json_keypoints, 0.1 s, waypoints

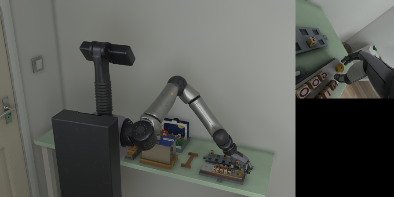R 298 -538 45, 0 1 -100, 18 -98 -1, 39, tips 13 14 104, 20 65 105, 5 66 105, -8 34 54. Base. Camera -1073 -601 917, 87 32 -36, 34 -94 -1
{"arm": {"points": [298.9, -539.1, 164.6, 293.2, -509.6, 44.8, 303.5, -567.4, 44.5], "thumb": [13.2, 13.7, 104.4], "index": [19.7, 64.5, 105.4], "middle": [5.3, 65.6, 104.8], "ring": [-8.1, 34.0, 54.0]}, "base": [0.0, 0.0, 0.000]}

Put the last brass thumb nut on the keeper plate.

{"arm": {"points": [301.0, -538.5, 168.6, 284.3, -513.7, 48.7, 317.6, -563.2, 48.6], "thumb": [13.2, 14.3, 104.3], "index": [19.0, 65.5, 105.6], "middle": [5.5, 65.5, 104.6], "ring": [-8.1, 33.5, 55.3]}, "base": [-0.2, 0.0, 0.000]}
